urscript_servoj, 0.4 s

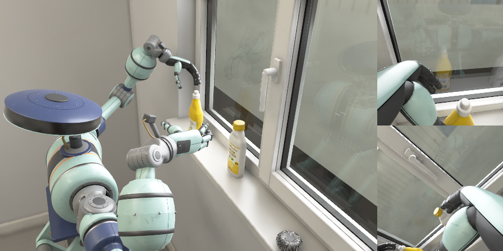R joints 76 86 -6 131 -70 67 -63, 326 -240 1397, 31 94 -16, 93 -33 -13, 96, tips 15 -12 123, 21 106 124, 4 106 125, -13 107 122. L joints 98 46 -39 94 83 -100 65, 541 226 1320, 7 -55 -83, -99 -14 0, 72, tips 15 -3 125, 21 -90 125, 4 -90 125, -12 -91 122. Torso joints 369. Camera 2 -1002 1849, 35 80 -48, 92 -40 0
servoj([1.3338, 1.5089, -0.1016, 2.2777, -1.2173, 1.1732, -1.0917]) # right
rq_move(0) # right
set_thumb([0.015, -0.012, 0.123]) # right
set_index([0.021, 0.106, 0.124]) # right
set_middle([0.004, 0.106, 0.125]) # right
set_ring([-0.013, 0.107, 0.122]) # right
servoj([1.7021, 0.8037, -0.6768, 1.6428, 1.4413, -1.7422, 1.1267]) # left
rq_move(63) # left
set_thumb([0.015, -0.003, 0.125]) # left
set_index([0.021, -0.090, 0.125]) # left
set_middle([0.004, -0.090, 0.125]) # left
set_ring([-0.012, -0.091, 0.122]) # left
set_torso([0.369])

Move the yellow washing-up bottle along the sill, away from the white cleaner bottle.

servoj([1.6149, 0.8051, -0.6876, 1.7428, 1.4049, -1.6824, 1.1892]) # left
set_thumb([0.015, -0.004, 0.125]) # left
set_index([0.021, -0.091, 0.125]) # left
